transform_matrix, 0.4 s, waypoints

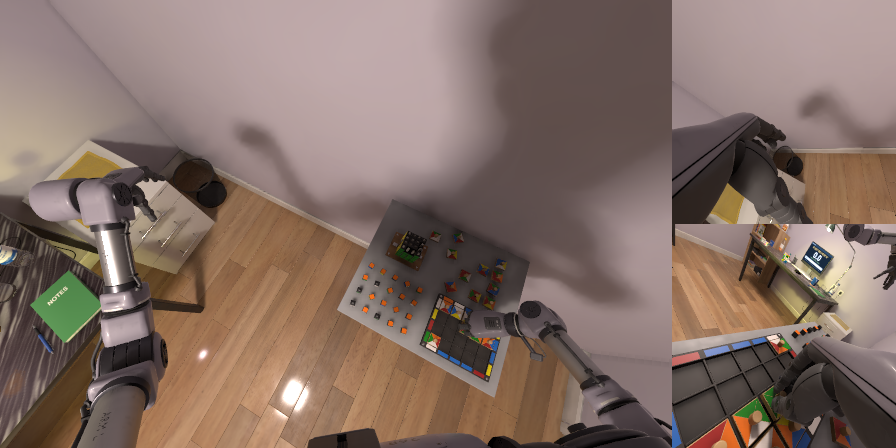R 135 -436 39, -2 3 -100, 15 99 3, 4, tips 15 35 124, 21 53 125, 5 55 125, -12 43 56, -28 40 51. L 593 424 338, 0 0 -100, -100 0 0, 96, tips 15 12 123, 26 -105 124, 5 -106 125, -16 -106 122, -40 -102 103. Base. Camera 215 -8 946, 36 -5 -93, -14 -99 0
right matrix: -0.989 0.146 -0.021 0.135 0.145 0.989 0.030 -0.436 0.025 0.027 -0.999 0.039; gripper: 0.004; thumb: 0.015 0.035 0.124; index: 0.021 0.053 0.125; middle: 0.005 0.055 0.125; ring: -0.012 0.043 0.056; little: -0.028 0.040 0.051
left matrix: 0.000 -1.000 0.000 0.593 -1.000 0.000 0.000 0.424 0.000 0.000 -1.000 0.338; gripper: 0.096; thumb: 0.015 0.012 0.123; index: 0.026 -0.105 0.124; middle: 0.005 -0.106 0.125; ring: -0.016 -0.106 0.122; little: -0.040 -0.102 0.103
base: 0.000 0.000 0.000

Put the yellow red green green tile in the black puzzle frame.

right matrix: -0.990 0.140 -0.021 0.134 0.139 0.990 0.029 -0.434 0.025 0.026 -0.999 0.028; gripper: 0.000; thumb: 0.016 0.044 0.122; index: 0.021 0.049 0.124; middle: 0.005 0.052 0.123; ring: -0.012 0.042 0.056; little: -0.027 0.040 0.051
left matrix: 0.000 -1.000 0.000 0.593 -1.000 0.000 0.000 0.425 0.000 0.000 -1.000 0.338
